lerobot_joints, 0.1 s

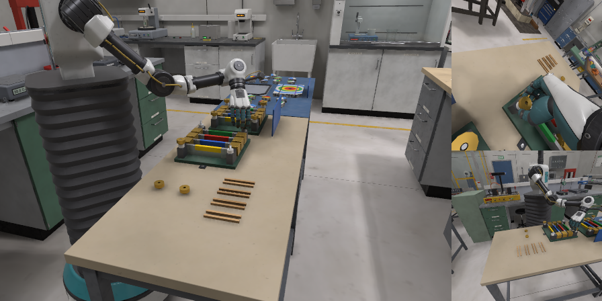R joints 37 2 57 -34 -105 105, 513 -358 934, 1 0 -100, -37 -93 0, 24, tips 15 28 125, 22 67 126, 4 66 124, -12 62 121, -28 64 109. Torso joints 459. Base. Camera -121 -1361 1381, 43 79 -43, 87 -49 -1
{"j1.pos": 37.1, "j2.pos": 2.3, "j3.pos": 56.7, "j4.pos": -33.9, "j5.pos": -104.7, "j6.pos": 104.5, "grip.pos": 25, "thumb_x.pos": 15.4, "thumb_y.pos": 27.7, "thumb_z.pos": 124.5, "index_x.pos": 22.0, "index_y.pos": 67.3, "index_z.pos": 125.5, "middle_x.pos": 3.6, "middle_y.pos": 66.1, "middle_z.pos": 124.3, "ring_x.pos": -12.2, "ring_y.pos": 62.1, "ring_z.pos": 121.2, "little_x.pos": -27.9, "little_y.pos": 64.1, "little_z.pos": 108.8, "t1.pos": 459.0, "forward.pos": 0.0, "left.pos": 0.0, "turn_left.pos": 0.0}

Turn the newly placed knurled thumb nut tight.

{"j1.pos": 47.5, "j2.pos": 3.5, "j3.pos": 39.1, "j4.pos": -26.4, "j5.pos": -110.8, "j6.pos": 127.3, "grip.pos": 9, "thumb_x.pos": 14.9, "thumb_y.pos": 39.9, "thumb_z.pos": 121.4, "index_x.pos": 20.9, "index_y.pos": 58.4, "index_z.pos": 123.5, "middle_x.pos": 3.9, "middle_y.pos": 64.5, "middle_z.pos": 123.5, "ring_x.pos": -12.2, "ring_y.pos": 62.7, "ring_z.pos": 121.2, "little_x.pos": -27.9, "little_y.pos": 64.1, "little_z.pos": 108.8, "t1.pos": 459.0, "forward.pos": -0.1, "left.pos": 0.1, "turn_left.pos": 0.0}
